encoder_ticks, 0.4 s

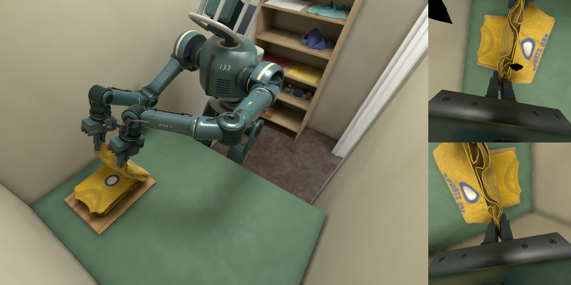R joints 59 2 -22 75 17 -107 -75, 630 -123 988, 39 3 -92, 91 12 39, 7. L joints 94 14 -91 73 77 -72 -24, 613 9 988, 40 -14 -91, -91 -12 -39, 7. Torso joints 376. Base. Camera 759 570 1633, -52 -44 -73, -68 74 3
2715,2072,1798,2907,2236,831,1195,7,3115,2208,1014,2877,2923,1231,1780,7,376,0,0,2048

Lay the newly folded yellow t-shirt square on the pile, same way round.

2717,2071,1798,2902,2236,831,1195,4,3114,2206,1014,2873,2924,1231,1777,4,376,14,2,2048
